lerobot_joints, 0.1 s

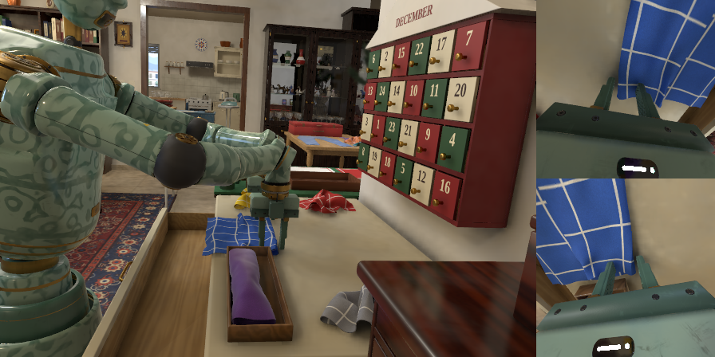R joints 84 18 -79 71 104 -107 -4, 609 -104 768, 0 -1 -100, 100 0 0, 38. L joints 80 19 -73 71 101 -110 -7, 615 116 768, 0 -1 -100, -100 2 0, 38. Torso joints 224. Base. Camera 481 -964 1118, 12 97 -21, 99 -11 6
{"right_j1.pos": 83.8, "right_j2.pos": 18.0, "right_j3.pos": -79.3, "right_j4.pos": 71.2, "right_j5.pos": 103.9, "right_j6.pos": -106.8, "right_j7.pos": -4.4, "right_grip.pos": 34, "left_j1.pos": 80.2, "left_j2.pos": 18.8, "left_j3.pos": -72.6, "left_j4.pos": 70.8, "left_j5.pos": 101.4, "left_j6.pos": -109.8, "left_j7.pos": -7.1, "left_grip.pos": 34, "t1.pos": 223.7, "forward.pos": 0.0, "left.pos": 0.0, "turn_left.pos": 0.0}

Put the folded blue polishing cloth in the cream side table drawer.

{"right_j1.pos": 83.2, "right_j2.pos": 17.7, "right_j3.pos": -79.3, "right_j4.pos": 70.6, "right_j5.pos": 103.0, "right_j6.pos": -106.0, "right_j7.pos": -5.1, "right_grip.pos": 34, "left_j1.pos": 79.7, "left_j2.pos": 18.7, "left_j3.pos": -72.6, "left_j4.pos": 70.4, "left_j5.pos": 100.4, "left_j6.pos": -109.0, "left_j7.pos": -7.7, "left_grip.pos": 34, "t1.pos": 223.7, "forward.pos": -0.2, "left.pos": 0.0, "turn_left.pos": 0.0}
